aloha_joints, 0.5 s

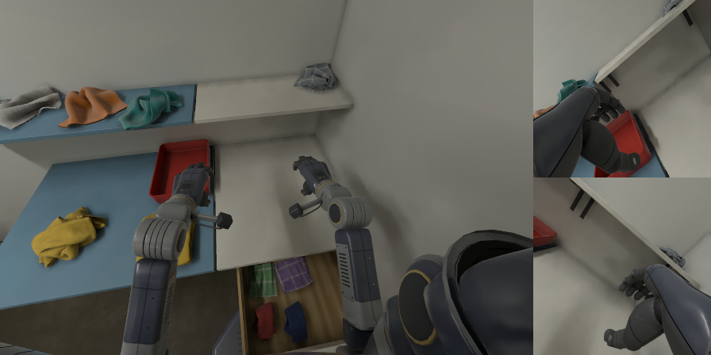R joints 25 -10 -21 125 10 -52 -14, 474 -190 981, 47 4 -88, 88 8 47, 63, tips 15 8 124, 21 86 125, 4 86 125, -13 86 122, -28 88 109. L joints -19 -3 0 128 -10 -61 9, 464 90 1021, 47 -8 -88, -87 15 -47, 66, tips 15 -6 124, 21 -87 126, 4 -87 126, -13 -87 122, -27 -90 109. Torso joints 637. Base. Head -10 52. Camera 111 -18 1491, 60 -10 -79, -17 -98 0
[-0.335, -0.046, -0.008, 2.241, -0.175, -1.063, 0.161, 0.68, 0.015, -0.006, 0.124, 0.021, -0.087, 0.126, 0.004, -0.087, 0.126, -0.013, -0.087, 0.122, -0.027, -0.090, 0.109, 0.440, -0.171, -0.358, 2.180, 0.170, -0.904, -0.237, 0.65, 0.015, 0.008, 0.124, 0.021, 0.086, 0.125, 0.004, 0.086, 0.125, -0.013, 0.086, 0.122, -0.028, 0.088, 0.109, 0.637, 0.000, 0.000, 0.000, -0.174, 0.906]

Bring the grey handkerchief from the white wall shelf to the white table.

[-0.334, -0.046, -0.008, 2.241, -0.175, -1.063, 0.161, 0.68, 0.015, -0.007, 0.124, 0.021, -0.087, 0.126, 0.004, -0.087, 0.126, -0.013, -0.087, 0.122, -0.027, -0.090, 0.109, 0.440, -0.170, -0.358, 2.180, 0.169, -0.904, -0.236, 0.46, 0.070, 0.088, 0.085, 0.026, 0.137, 0.104, 0.004, 0.147, 0.108, -0.017, 0.135, 0.107, -0.037, 0.112, 0.095, 0.637, 0.000, 0.000, 0.000, -0.174, 0.906]
